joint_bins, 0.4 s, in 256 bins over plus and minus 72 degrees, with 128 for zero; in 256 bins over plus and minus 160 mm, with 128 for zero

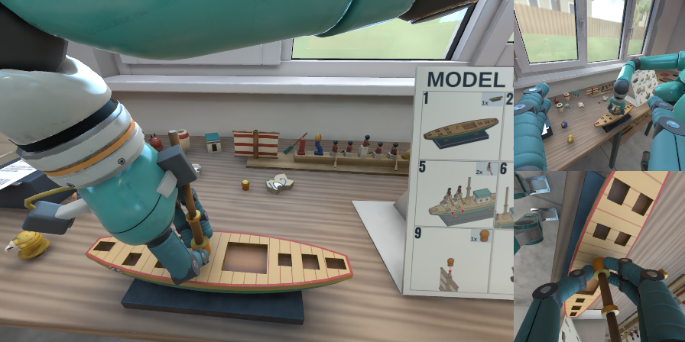R joints 86 22 -83 103 71 -100 100, 360 -14 83, 13 -29 -95, 99 1 13, 11, tips 0 -14 145, 12 13 146, -12 15 146. L joints 7 45 63 123 -51 90 -116, 278 354 432, 51 -86 -11, -86 -51 -1, 126, tips 0 75 145, 12 -74 147, -12 -74 147. Torso joints 477. Base. Head -20 33. Camera 191 -30 290, 79 -29 -54, -34 -94 0

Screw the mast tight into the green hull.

127 128 134 108 151 130 192 0 128 128 128 128 128 128 128 128 128 128 128 128 128 128 128 128 255 128 128 128 128 128 128 128 128 128 128 128 128 128 128 128
